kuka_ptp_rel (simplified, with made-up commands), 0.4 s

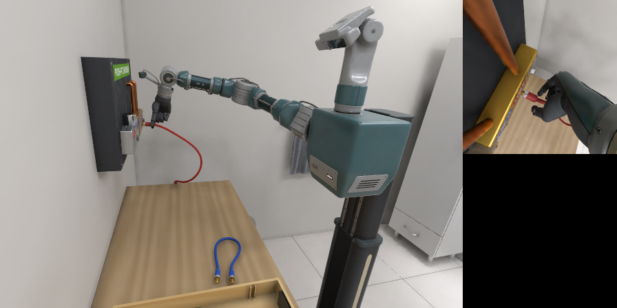R joints 117 65 -110 64 -95 84 -83, 599 -523 367, 32 40 -86, 0 -91 -42, 14, tips 15 26 124, 15 67 125, 6 43 75, -10 40 66, -21 39 60. Torso joints 756. Base. Camera 537 576 635, -25 -91 -34, -97 24 6

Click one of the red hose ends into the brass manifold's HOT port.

PTP_REL {A1 0.12, A2 0.30, A3 0.02, A4 0.32, A5 -0.10, A6 0.09, A7 0.02}
GRIP(5.0)
SET_thumb({thumb_x 0.0, thumb_y 6.6, thumb_z 0.0})
SET_index({index_x 0.6, index_y -5.4, index_z 0.2})
